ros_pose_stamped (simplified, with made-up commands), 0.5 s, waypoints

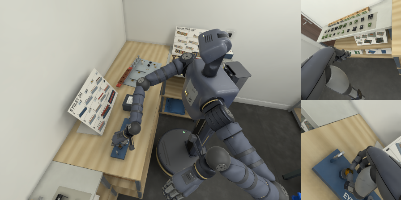R 577 118 46, 1 -4 -100, 100 -9 1, 3, tips 17 33 107, 18 57 108, 6 44 67, -10 42 60, -21 41 55. L 328 442 316, 0 0 -100, -97 -26 0, 96, tips 15 12 123, 21 -106 124, 4 -106 125, -13 -107 122, -28 -104 102. Base. Camera 475 560 990, -13 -64 -76, -98 17 2
right_pose: {position: {x: 0.5768, y: 0.1185, z: 0.0463}, orientation: {x: 0.737, y: 0.675, z: -0.012, w: 0.019}}
right_gripper: {position: 0.0028}
right_thumb: {thumb_x: 0.0175, thumb_y: 0.0330, thumb_z: 0.1068}
right_index: {index_x: 0.0183, index_y: 0.0574, index_z: 0.1085}
right_middle: {middle_x: 0.0065, middle_y: 0.0441, middle_z: 0.0674}
right_ring: {ring_x: -0.0104, ring_y: 0.0419, ring_z: 0.0599}
right_little: {little_x: -0.0214, little_y: 0.0407, little_z: 0.0546}
left_pose: {position: {x: 0.3276, y: 0.4423, z: 0.3158}, orientation: {x: 0.793, y: -0.610, z: -0.001, w: 0.000}}
left_gripper: {position: 0.0960}
left_thumb: {thumb_x: 0.0151, thumb_y: 0.0120, thumb_z: 0.1231}
left_index: {index_x: 0.0211, index_y: -0.1057, index_z: 0.1242}
left_middle: {middle_x: 0.0040, middle_y: -0.1062, middle_z: 0.1253}
left_ring: {ring_x: -0.0126, ring_y: -0.1069, ring_z: 0.1215}
left_little: {little_x: -0.0282, little_y: -0.1044, little_z: 0.1022}
base: {forward: 0.0000, left: 0.0000, turn_left: 0.000}

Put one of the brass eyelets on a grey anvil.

right_pose: {position: {x: 0.5769, y: 0.1195, z: 0.0409}, orientation: {x: 0.737, y: 0.675, z: -0.011, w: 0.019}}
right_gripper: {position: 0.0000}
right_thumb: {thumb_x: 0.0174, thumb_y: 0.0346, thumb_z: 0.1057}
right_index: {index_x: 0.0189, index_y: 0.0534, index_z: 0.1064}
right_middle: {middle_x: 0.0065, middle_y: 0.0443, middle_z: 0.0672}
right_ring: {ring_x: -0.0105, ring_y: 0.0418, ring_z: 0.0593}
right_little: {little_x: -0.0210, little_y: 0.0407, little_z: 0.0542}
left_pose: {position: {x: 0.3274, y: 0.4419, z: 0.3159}, orientation: {x: 0.793, y: -0.610, z: -0.001, w: 0.000}}
